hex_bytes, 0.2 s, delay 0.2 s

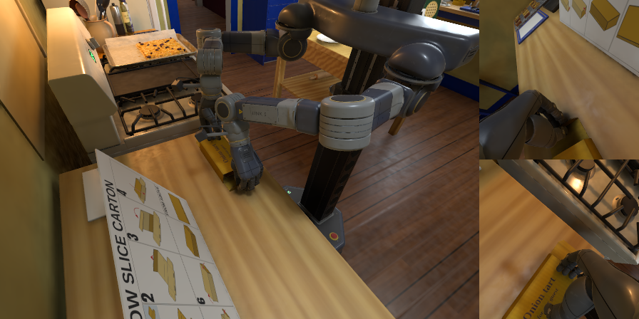R -75 523 649, 29 80 -52, -41 60 69, 60, tips 15 9 124, 21 84 125, 4 85 125, -13 85 122, -27 87 109. L 12 584 496, -8 99 12, -50 -15 86, 0, tips 15 -39 125, 21 -54 126, 4 -55 125, -13 -54 122, -28 -54 110. Base. Camera 1499, 1 69 72, 100 -2 0

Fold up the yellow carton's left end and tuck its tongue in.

8008008008008008003448008008007F880F8068008008008008008008008008007FE81C7C67EB8077FDFFF8246D87867F38BD7C17FF8197E080B83A7F480B816800800800800
